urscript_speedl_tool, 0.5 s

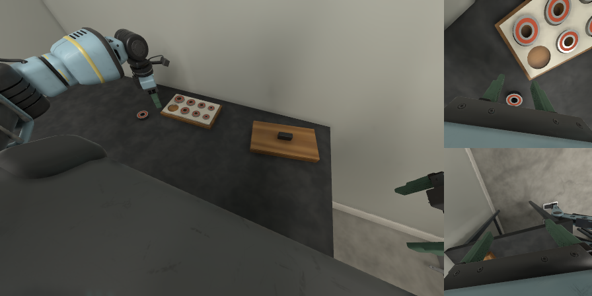R 407 348 49, 0 100 -1, -39 -2 -92, 110. L -277 419 512, 0 100 0, 42 0 -91, 55. Base. Head 23 57. Camera 1257, 0 84 54, 100 0 0

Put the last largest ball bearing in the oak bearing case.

speedl(in_tool([0.000, 0.000, 0.000, 0.00, 0.00, 0.00]), a=5) # right
rq_move(0) # right
speedl(in_tool([-0.130, 0.010, -0.002, 0.01, 0.00, 0.00]), a=5) # left
rq_move(120) # left
set_base([0.000, 0.000, 0.000])
set_head([0.00, 0.00])
